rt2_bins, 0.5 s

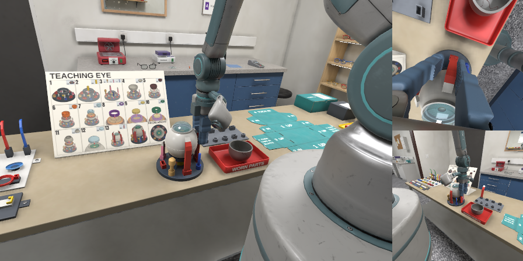R 515 16 101, -1 0 -100, -100 0 1, 30. Base. Camera -77 342 481, 79 -40 -46, -41 -91 8

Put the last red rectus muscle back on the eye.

0 126 128 156 128 128 128 170 128 128 128
